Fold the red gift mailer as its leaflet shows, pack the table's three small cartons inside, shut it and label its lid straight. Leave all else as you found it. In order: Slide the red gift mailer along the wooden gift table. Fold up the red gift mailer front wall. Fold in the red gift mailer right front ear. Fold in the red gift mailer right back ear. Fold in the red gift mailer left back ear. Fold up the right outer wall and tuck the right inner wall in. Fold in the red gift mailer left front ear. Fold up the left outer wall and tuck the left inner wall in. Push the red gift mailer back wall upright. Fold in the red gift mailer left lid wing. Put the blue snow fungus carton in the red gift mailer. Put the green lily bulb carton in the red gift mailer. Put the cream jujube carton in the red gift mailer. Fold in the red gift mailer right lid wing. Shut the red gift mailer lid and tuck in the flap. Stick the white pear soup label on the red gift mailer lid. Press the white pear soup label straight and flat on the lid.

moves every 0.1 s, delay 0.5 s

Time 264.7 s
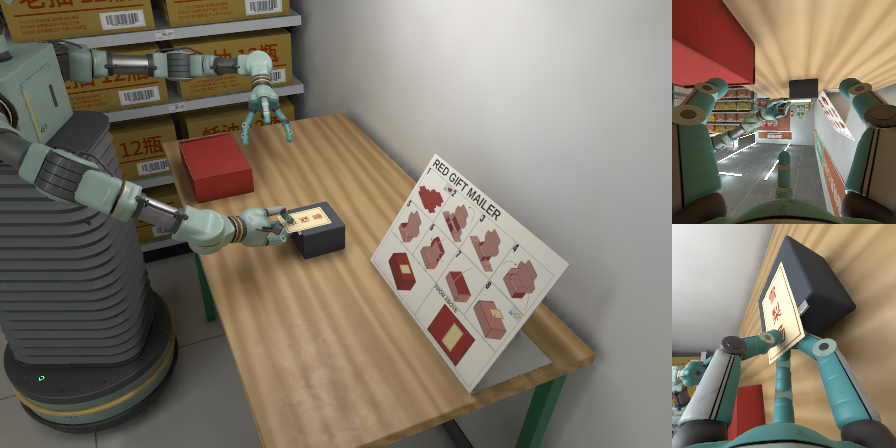C536 R472691516565538566463591483000t500489646i505502645m494503646e372632471 L452673605515557419580541544133t500574646i565462647m435463646e375647673

R498466500i484485487
R498462500t500509495m514492491
R498469501t500507497i491489492m510497495
R499470501t500505498i493491495m508499497
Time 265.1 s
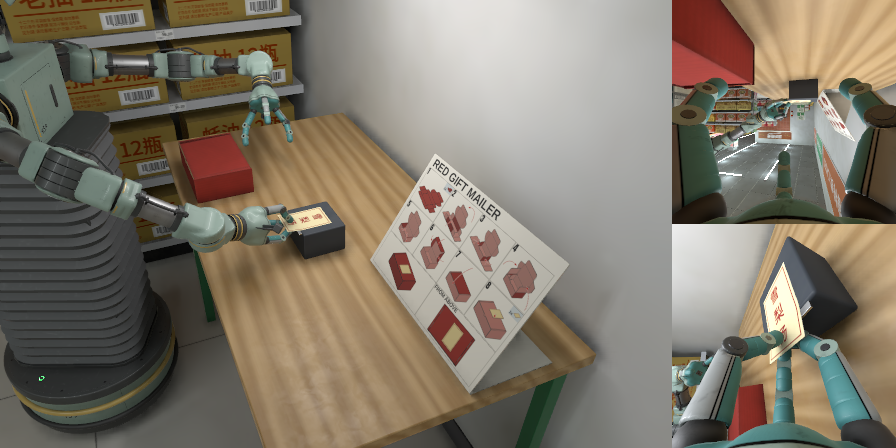C536 R472690516564539566462591483000t500491645i505504646m494504646e372630471 L452673605515557419580541544133t500574646i565462647m435463646e375647673

R499475502i493491494
R499483501t500506497m509498496
Rt500508496i490490492m511497494
Rm511496494
